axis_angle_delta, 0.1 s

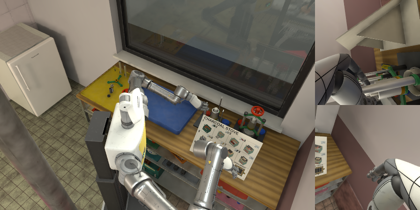R 533 -177 1255, 0 0 -100, 100 0 0, 104, tips 9 -10 133, 25 112 135, 6 113 135, -11 113 131. L 527 494 981, 78 34 -53, -44 89 -8, 14, tips 15 -30 134, 17 -72 135, 7 -47 78, -11 -43 71. Base. Camera 285 -812 2407, -6 67 -74, 100 9 -1

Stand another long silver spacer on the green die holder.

right position: 0.0 0.0 0.0; rotation: 0.31 -0.95 0.01 0.1; thumb: 0.0 0.0 0.0; middle: 0.0 0.0 0.0; ring: 0.0 0.0 0.0
left position: 0.9 0.6 4.0; rotation: -0.60 0.66 0.45 3.3; gripper: 1.9; thumb: -0.1 0.4 0.0; index: -0.1 -0.3 0.0; middle: 0.0 0.0 0.2; ring: 0.0 0.0 0.1
base: 0.0 0.0 0.0
